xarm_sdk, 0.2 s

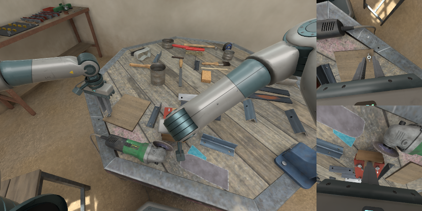R 474 12 76, 49 4 -87, -7 100 1, 0. L 535 365 63, 0 0 -100, 13 99 0, 24. Base. Head 11 47. Camera 131 18 599, 67 13 -73, 20 -98 0
right.set_servo_cartesian([474.1, 11.7, 76.3, 179.6, 29.7, -176.4])
right.set_gripper_position(0)
left.set_servo_cartesian([534.7, 365.5, 62.8, 179.8, 0.1, 172.6])
left.set_gripper_position(157)
base.move(0.0, 0.0, 0.0)
head.move(11.4, 47.0)

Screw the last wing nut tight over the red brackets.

right.set_servo_cartesian([474.1, 11.6, 68.6, 179.5, 29.0, -176.4])
left.set_servo_cartesian([534.9, 365.2, 40.3, 179.9, 0.1, 172.8])
base.move(-0.2, 0.1, 0.0)
head.move(11.3, 47.1)
